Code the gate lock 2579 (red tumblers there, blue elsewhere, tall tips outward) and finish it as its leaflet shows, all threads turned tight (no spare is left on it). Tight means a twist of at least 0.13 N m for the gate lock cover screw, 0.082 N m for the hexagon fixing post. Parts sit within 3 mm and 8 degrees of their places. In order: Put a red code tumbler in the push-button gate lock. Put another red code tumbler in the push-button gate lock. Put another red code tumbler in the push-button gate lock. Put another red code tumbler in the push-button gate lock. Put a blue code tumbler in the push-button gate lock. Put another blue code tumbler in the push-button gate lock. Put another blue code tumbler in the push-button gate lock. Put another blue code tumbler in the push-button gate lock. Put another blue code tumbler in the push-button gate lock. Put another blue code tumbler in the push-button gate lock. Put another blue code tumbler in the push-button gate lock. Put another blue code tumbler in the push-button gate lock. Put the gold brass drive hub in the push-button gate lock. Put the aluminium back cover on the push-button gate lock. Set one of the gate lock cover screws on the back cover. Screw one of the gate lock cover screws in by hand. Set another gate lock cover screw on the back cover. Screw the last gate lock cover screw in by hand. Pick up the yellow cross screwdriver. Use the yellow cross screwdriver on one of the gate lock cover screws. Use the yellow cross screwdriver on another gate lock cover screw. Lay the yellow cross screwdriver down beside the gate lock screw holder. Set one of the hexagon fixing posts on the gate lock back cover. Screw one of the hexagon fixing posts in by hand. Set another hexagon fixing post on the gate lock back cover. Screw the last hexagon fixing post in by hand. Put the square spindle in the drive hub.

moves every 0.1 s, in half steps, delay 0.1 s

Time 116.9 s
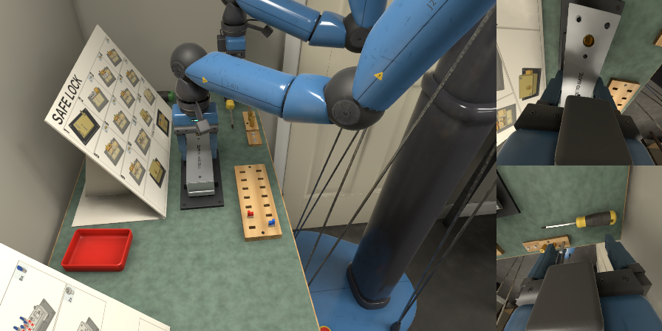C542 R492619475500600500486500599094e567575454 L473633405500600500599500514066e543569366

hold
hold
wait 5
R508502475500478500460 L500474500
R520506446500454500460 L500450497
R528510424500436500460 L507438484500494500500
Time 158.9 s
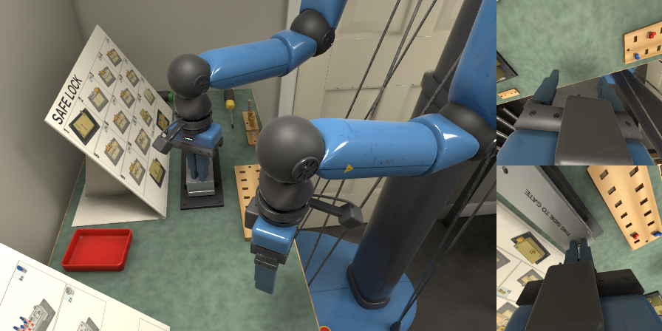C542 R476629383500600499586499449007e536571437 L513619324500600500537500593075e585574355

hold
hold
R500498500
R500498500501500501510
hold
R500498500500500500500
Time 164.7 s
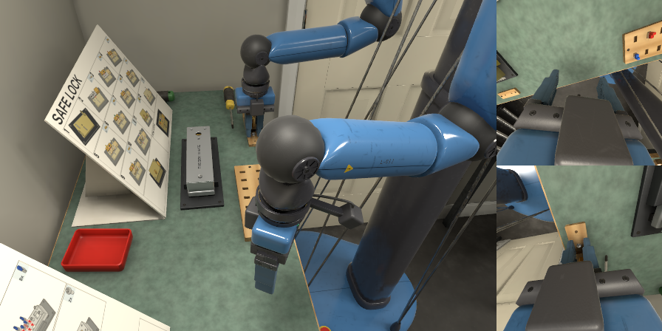C542 R506642439500600500401500486018e581572464 L513619324500600500537500593075e585574355

R501500501500500500482
hold
hold
hold
hold
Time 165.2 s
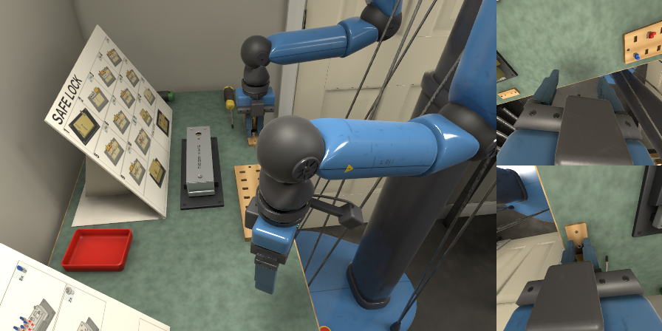C542 R506642440500600500401500486008e581572464 L513619324500600500537500593075e585574355

hold
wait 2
R500472500
R499444499500498500500
R493430493500490500500
R482428487500476500500
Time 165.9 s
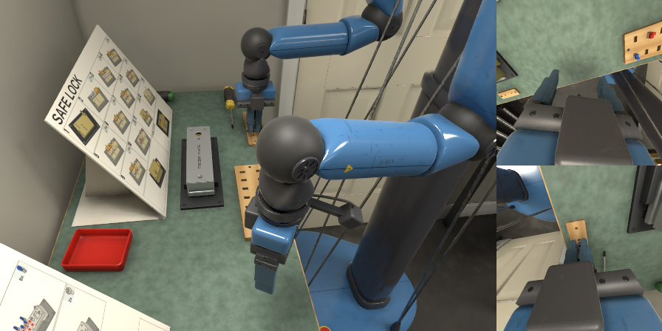C542 R505634439500600500401500484008e581572464 L513619324500600500537500593075e585574355

R462450476500450500500
R445480465501426499500
R436496459501416499500
R432500458499414499500
R434500459499414499500
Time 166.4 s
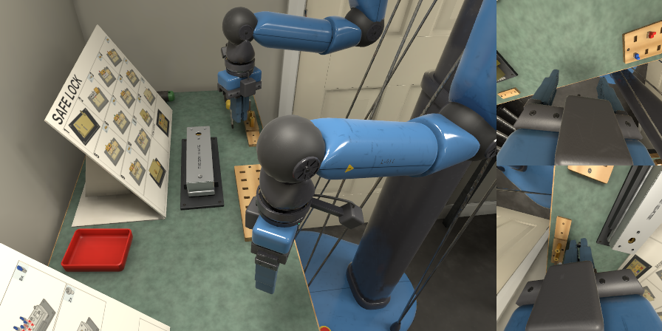C542 R492625431500600500428500431008e564575459 L513619324500600500537500593075e585574355

R436500459499414501500
R441500460499418501500
R445500465499424501500
R455500472499438501500
R466500477501454501500
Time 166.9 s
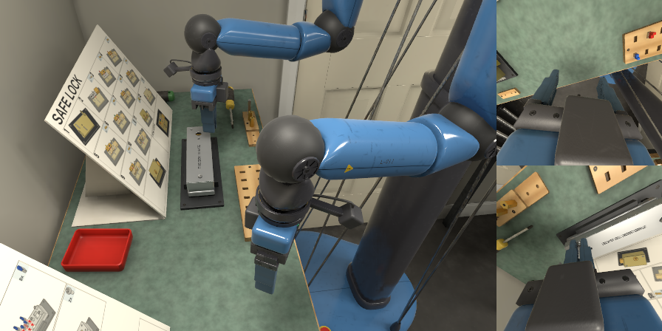C542 R476626420500600500497500400008e547575452 L513619324500600500537500593075e585574355

R479498484501472501500
R490498493500486500500
R496498499499494501500
hold
R501500501
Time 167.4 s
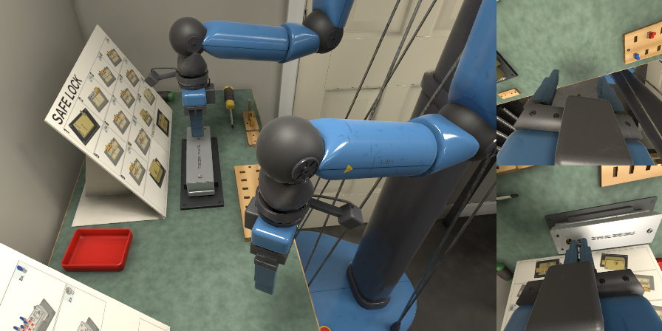C542 R471625417499600500517500401008e544574450 L513619324500600500537500593075e585574355

hold
hold
hold
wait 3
R500508500
R500516500500500497500
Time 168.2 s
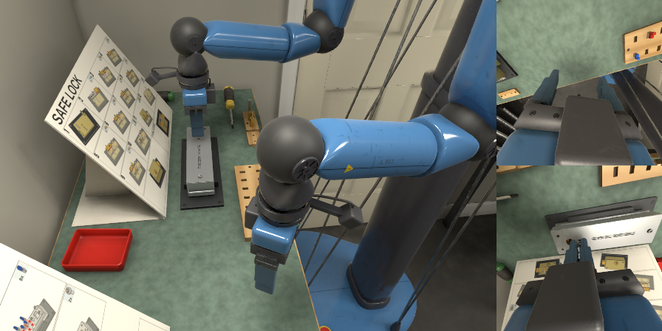C542 R471626417499600500517500401008e544574450 L513619324500600500537500593075e585574355

R500518500
R500514500
hold
hold
R500502500500546500500
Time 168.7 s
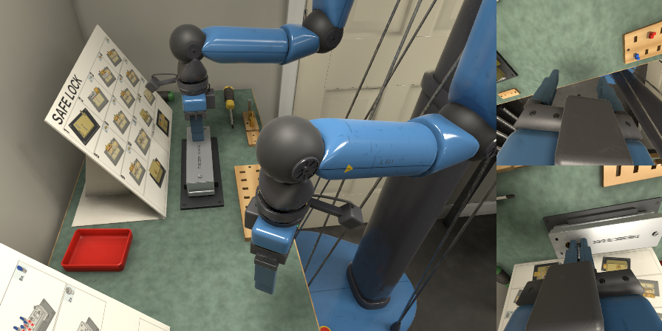C542 R471629417500600500517500401008e544574450 L513619324500600500537500593075e585574355

R500502500500592500500
R500502500500606500500
R500502500500608500500
R500502500500608500500
R500502500500608500500
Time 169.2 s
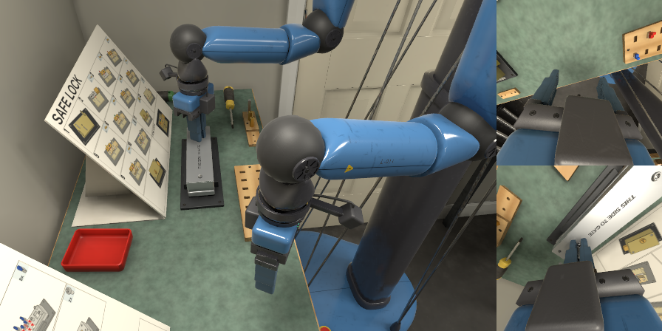C542 R471629417500600500436500423008e544574450 L513619324500600500537500593075e585574355

R500502500500610500500
R500502500500610500500
R500502500500608500500
R500502500500608500500
R500502500500608500500
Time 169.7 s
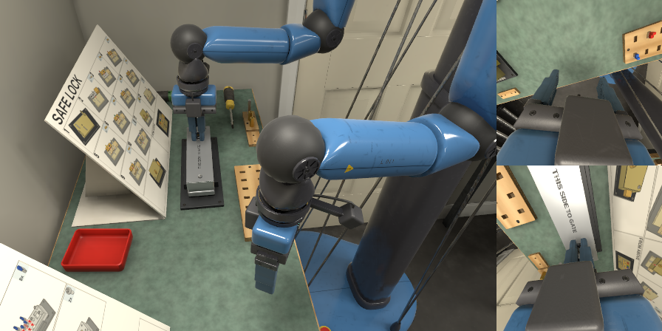C542 R471629417500600500401500516008e544574450 L513619324500600500537500593075e585574355

R500502500500608500500
R499502499500610500500
R499502499500610500500
R499502499500608500500
R500502500500608500500
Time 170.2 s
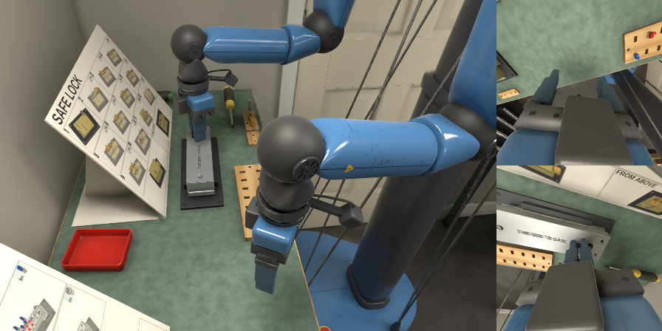C542 R471629417500600500464500593008e544574450 L513619324500600500537500593075e585574355

R500502500500608500500
R499502501500610500500
R499502501500610500500
R499502501500608500500
R499502501500608500500
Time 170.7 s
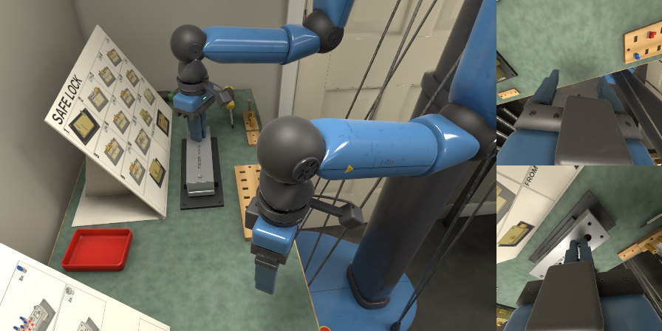C542 R471629417500600500562500579008e544574450 L513619324500600500537500593075e585574355

R499502501500610500500
R499500501501610501500
R499500501501608501500
R500500500500608500500
R500500500500608500500
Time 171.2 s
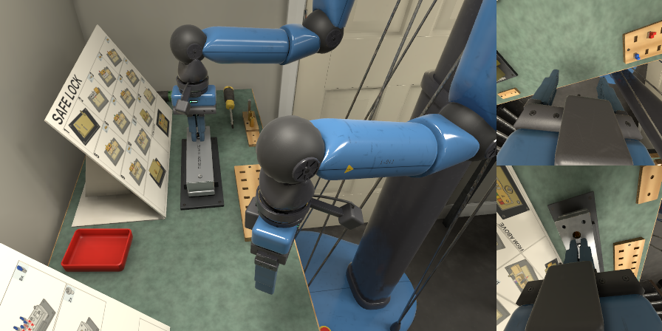C542 R471629417500600500599500486008e544574450 L513619324500600500537500593075e585574355

R500500500500608500500
R500500500500600500500
R500500500500560500500
R500500500500520500500
hold
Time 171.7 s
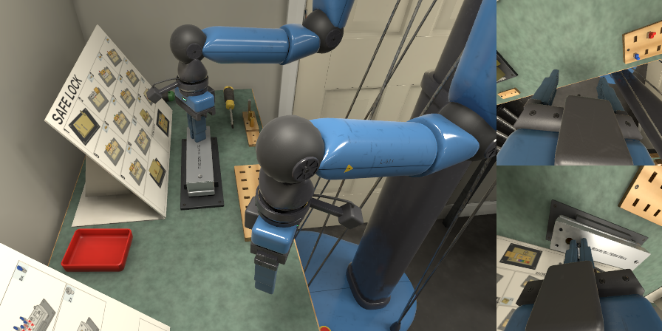C542 R471629417500600500560500420008e544574450 L513619324500600500537500593075e585574355

hold
R500500500500500500510
R500500500500500500508
hold
hold
